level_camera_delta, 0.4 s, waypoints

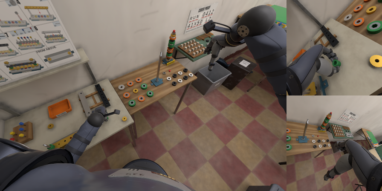R 294 332 432, 0 100 0, 18 0 98, 96, tips 15 -12 123, 21 106 124, 4 106 125, -13 107 122, -28 104 102. L -244 695 317, 0 100 0, 38 0 -93, 21, tips 15 -28 125, 24 -64 126, 7 -64 126, -10 -40 66, -21 -39 59. Base. Camera 1520, 0 82 58, 100 0 0

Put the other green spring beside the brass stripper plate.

R500500500 L498492497500501500483t501489497i499505499m499505498r500500497l501500497 B500500500
